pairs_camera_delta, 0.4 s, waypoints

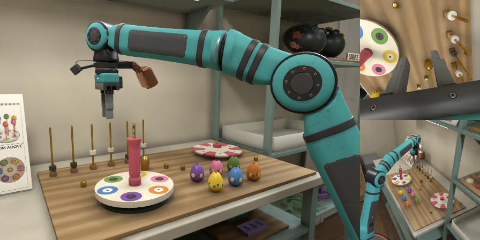R -221 -19 807, -1 99 15, -49 -14 86, 36. Base. Camera 318, 1 -99 -16

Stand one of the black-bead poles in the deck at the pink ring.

position x=+13 y=-4 z=+108 rotation rx=+0.5 ry=-9.2 rz=-1.3
